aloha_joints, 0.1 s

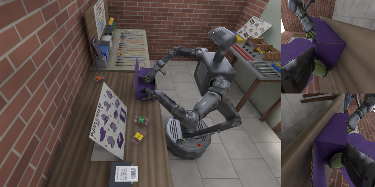R joints 58 55 -74 113 48 -33 -37, 530 -144 23, 75 -6 -66, 5 100 -2, 0, tips 18 40 124, 24 51 125, 5 52 124, -12 51 122, -27 50 109. L joints 73 46 -87 103 70 -31 -47, 544 83 26, 65 -6 -76, 7 100 -1, 4, tips 15 -37 123, 20 -55 123, 5 -56 123, -12 -56 121, -28 -59 109. Torso joints 307. Base. Camera 561 971 905, 0 -73 -68, -100 -4 4
[1.272, 0.797, -1.519, 1.793, 1.223, -0.532, -0.814, 0.04, 0.015, -0.037, 0.123, 0.020, -0.055, 0.123, 0.005, -0.056, 0.123, -0.012, -0.056, 0.121, -0.028, -0.059, 0.109, 1.006, 0.962, -1.284, 1.968, 0.830, -0.573, -0.639, 0.00, 0.018, 0.040, 0.124, 0.024, 0.051, 0.125, 0.005, 0.052, 0.124, -0.012, 0.051, 0.122, -0.027, 0.050, 0.109, 0.307, 0.000, 0.000, 0.000]

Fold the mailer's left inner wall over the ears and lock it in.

[1.233, 0.794, -1.529, 1.783, 1.163, -0.482, -0.820, 0.00, 0.019, -0.064, 0.110, 0.020, -0.045, 0.118, 0.005, -0.052, 0.121, -0.012, -0.053, 0.120, -0.028, -0.058, 0.109, 0.975, 0.967, -1.284, 1.962, 0.787, -0.537, -0.637, 0.00, 0.020, 0.073, 0.106, 0.019, 0.035, 0.117, 0.005, 0.047, 0.122, -0.012, 0.046, 0.120, -0.027, 0.050, 0.109, 0.306, 0.000, 0.000, 0.000]
